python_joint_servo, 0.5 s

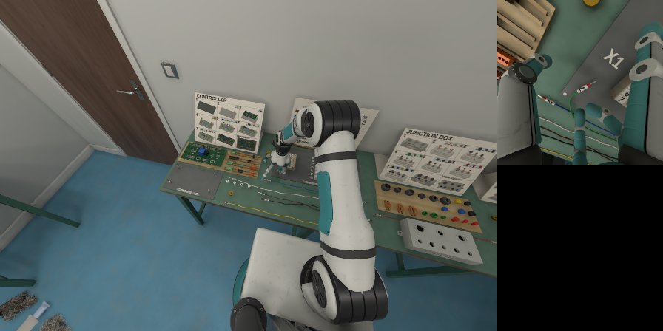R joints -19 54 94 0 32 127, 588 184 898, 0 0 -100, -30 -95 0, 58, tips 0 -78 147, 111 -36 131, 10 14 132, -10 13 133, -110 -36 131. Torso joints 827. Base. Camera 12 206 1760, 53 14 -83, 25 -97 0
arm.servo_j([-0.333, 0.938, 1.639, 0.002, 0.562, 2.209])
arm.gripper.move(0.058)
arm.move_thumb(0.000, -0.078, 0.147)
arm.move_index(0.111, -0.036, 0.131)
arm.move_middle(0.010, 0.014, 0.132)
arm.move_ring(-0.010, 0.013, 0.133)
arm.move_little(-0.110, -0.036, 0.131)
torso.move(0.827)
base.move(0.000, 0.000, 0.000)

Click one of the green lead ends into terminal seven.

arm.servo_j([-0.333, 0.939, 1.638, 0.002, 0.563, 2.209])
arm.gripper.move(0.051)
arm.move_thumb(0.000, -0.065, 0.147)
arm.move_index(0.113, -0.037, 0.129)
arm.move_middle(0.010, 0.015, 0.133)
arm.move_ring(-0.010, 0.014, 0.132)
arm.move_little(-0.113, -0.037, 0.128)
